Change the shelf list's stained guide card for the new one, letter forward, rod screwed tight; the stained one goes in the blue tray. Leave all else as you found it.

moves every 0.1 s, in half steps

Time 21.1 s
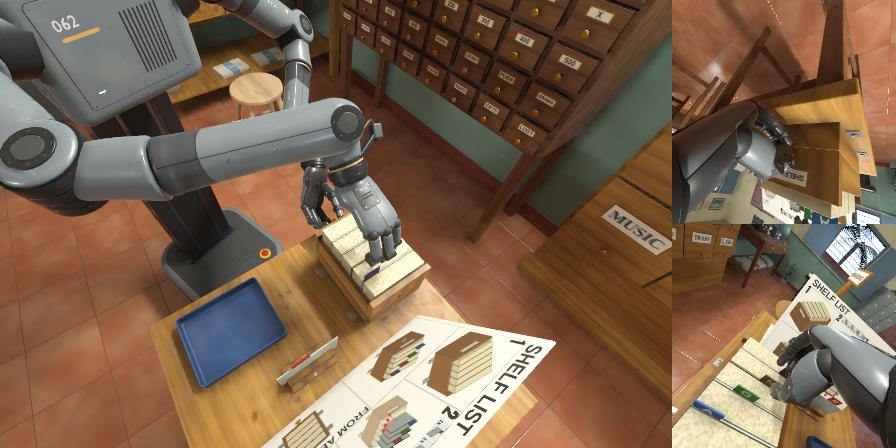C555 R520623323505600493557491418028t517524624i525569625m506569624r485570621e420569314 L504650355557500418557428539013t515467623i525438624m506436624r486441621e471606486

L498506502431498599500
L496506501429498599500e505506489
L496506501431500599500
L496506501431500599500
L494504499431498599500
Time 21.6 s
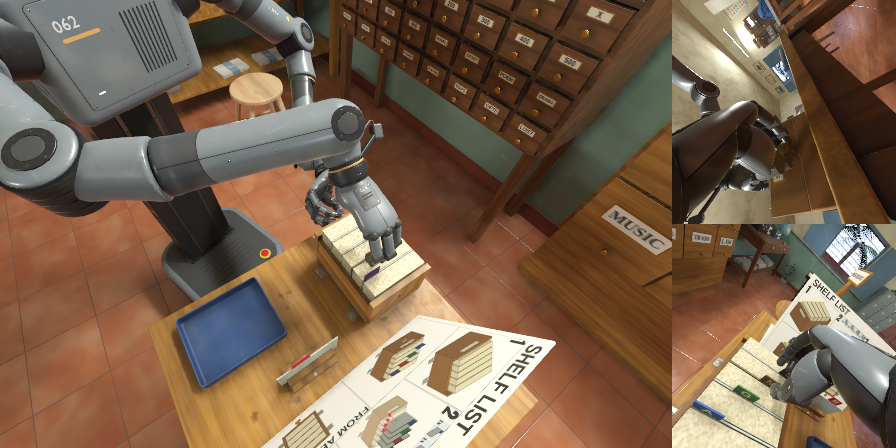C555 R520623323505600493557491418028t517524624i525569625m506569624r485570621e420569314 L503651355557500418578533554013t515467623i525438624m506436624r486441621e472609482

L492502499433498598500
L492500497433500596500
L492500497429498599500
L492498497431498599500
L492496497431498597500e449540455
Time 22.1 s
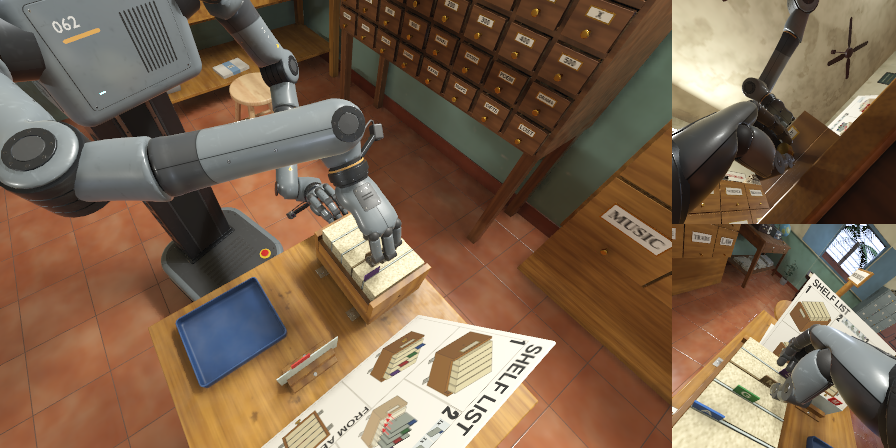C555 R520623323505600493557492418028t517524624i525569625m506569624r485570621e420569314 L502651354557500418510599508014t515467623i525438624m506436624r486441621e461622467

L493494497431498597500t507471487e448532463
L493492497429498599500
L494492499431498599500
L496492499431498599500e445516498
L498492500431498599500e448510505
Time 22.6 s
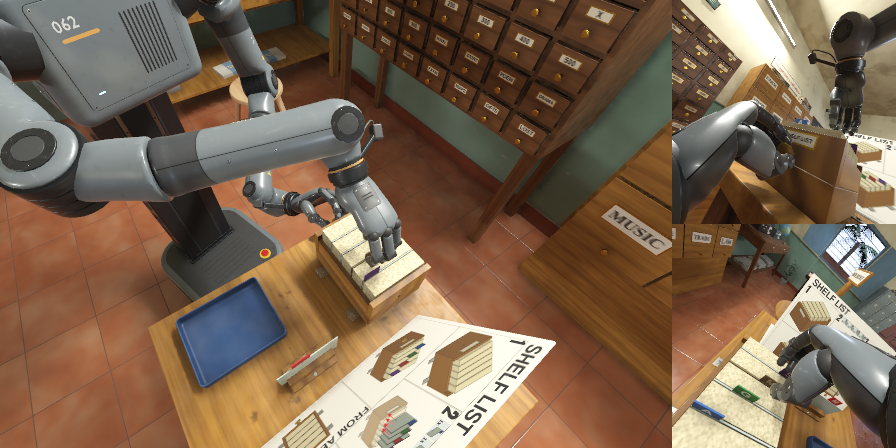C555 R520623323505600493557492418028t517524624i525569625m506569624r485570621e420569315 L502650354557500418431554452013t516467623i525438624m506436624r486441621e446629462

L500492500431498599500e447508510
L500494502431498599500e447506514
L502496502431498597500
L500496502446498574500
L500498502475500536500
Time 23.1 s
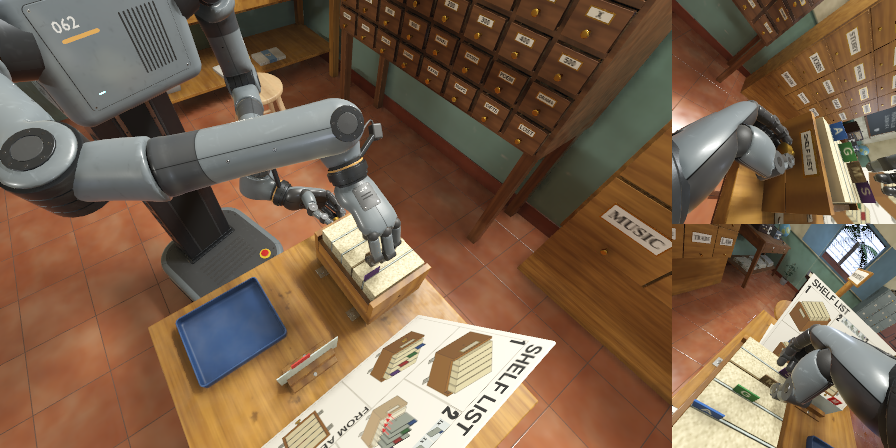C555 R520623323505600493557492418028t517524624i525569625m506569624r485570621e420569314 L502649354558500418425460447013t515467623i525438624m506436624r486441621e434630465

L500498500493502509500
hold
hold
L498500500504500497500t504485495i499509497m500505498
L498502500503500495500t500501500i500501500m500501500
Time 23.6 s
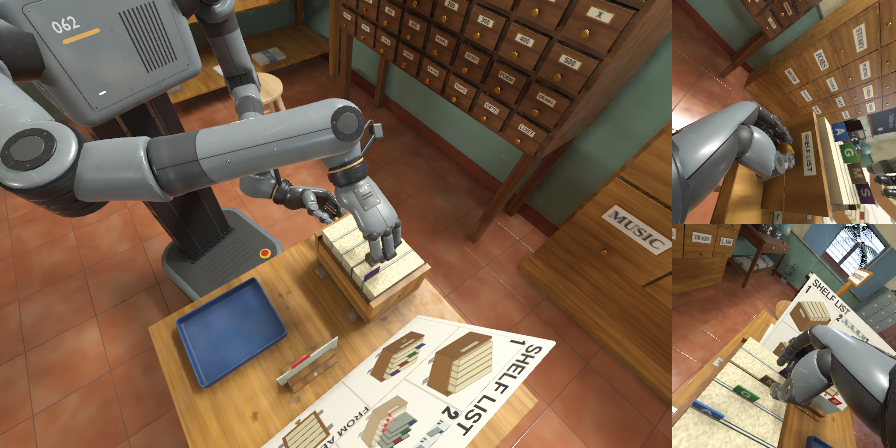C555 R520623323505600493557491418028t517524624i525569625m506569624r485570621e420569314 L502649354557500418425460447014t516467623i525437624m506435624r486441621e433630465

L498502500503500493500i500499500m500499500r500499500
L498502500508500487500t500501500i500499500m500498500r500498500
L498502500532500457500t500501500i500498500m500498500r500497500e521500493
L498502500556500423500t500502500i500498500m500497500r500496500
L500500498565502406500t500508500i501494500m500495500r499491500
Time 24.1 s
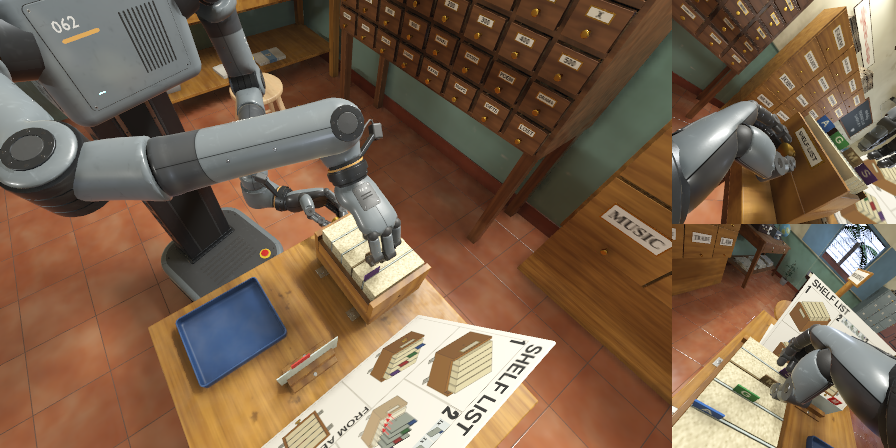C555 R520623323505600493557491418028t517524624i525569625m506569624r485570621e420569314 L502650354557501418418499443020t516470623i525434625m506433625r486438621e437630463

L498502498569502401500i500495500m500497500e555494486
L498502500569502401500t501505500i500498500
L500502500569502401500r500498500
L500504500569502401500
L502504502567502402500e563476515
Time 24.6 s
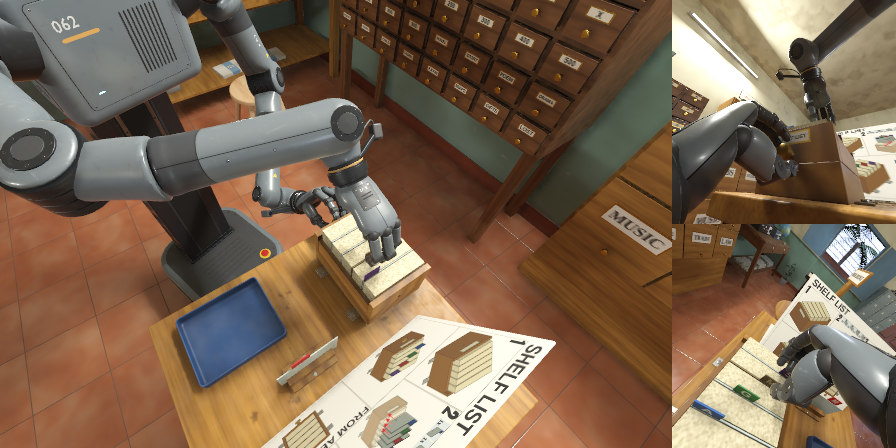C555 R520623323505600493557491418028t517524624i525569625m506569624r485570621e420569314 L502651354558501418471594481030t517477623i526430625m506430625r485430621e451628462

L503504504567504404500
L505502503569502403500
L503502504569502403500
L503500504567502404500e552450551
L505500503567502404500
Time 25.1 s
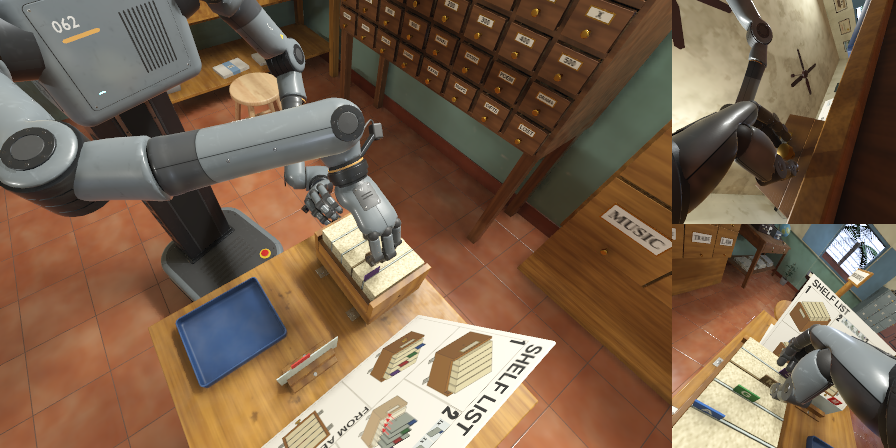C555 R520623323505600493557491418028t517524624i525569625m506569624r485570621e420569314 L502651355558500418549580535030t517477623i526430625m506430625r485430621e465618473

L504498501569502401500
L502498502569502403500
L502498502569502403500
L500496502569502403500
L500496502569502403500
